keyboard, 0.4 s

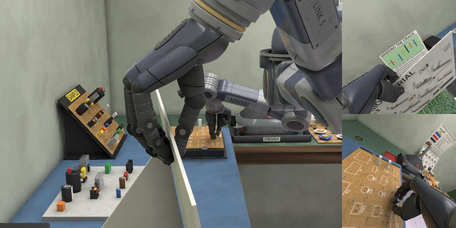R 139 474 1730, 0 99 11, 36 -10 93, 20, tips 15 29 124, 24 64 126, 6 64 125, -10 40 66, -21 39 60. L -5 154 520, 6 99 8, 100 -6 -7, 0, tips 16 -39 124, 21 -52 125, 5 -50 124, -12 -48 122, -28 -50 109. Base. Camera 531, -1 22 97, 100 3 0

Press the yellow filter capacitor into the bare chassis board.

R> a7 r30 s11 q2 L> middle 0 2 -1
